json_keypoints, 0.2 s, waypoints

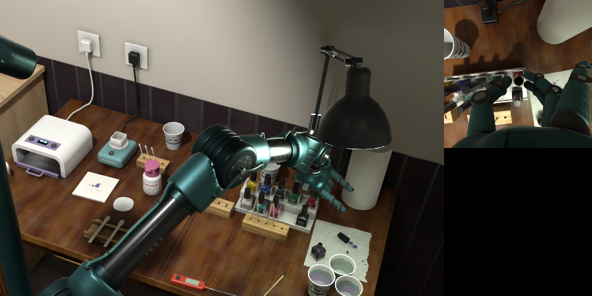R 787 276 107, 33 26 -91, 63 -77 1, 21, tips 0 -21 144, 35 99 132, 12 18 146, -12 19 146, -35 102 129. Camera -64 -776 1299, 36 69 -63, 91 -41 6
{"arm": {"points": [746.9, 244.5, 215.7, 773.5, 291.8, 106.7, 799.8, 259.8, 107.1], "thumb": [0.0, -21.0, 144.4], "index": [34.5, 98.9, 132.5], "middle": [11.5, 18.4, 146.4], "ring": [-11.5, 18.9, 146.4], "little": [-34.5, 102.3, 129.2]}}

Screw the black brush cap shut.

{"arm": {"points": [762.5, 229.9, 216.1, 770.4, 284.4, 107.5, 806.1, 263.1, 107.3], "thumb": [0.0, -20.9, 144.5], "index": [34.5, 102.9, 128.5], "middle": [11.5, 19.1, 146.1], "ring": [-11.5, 19.5, 146.4], "little": [-34.5, 102.0, 129.5]}}
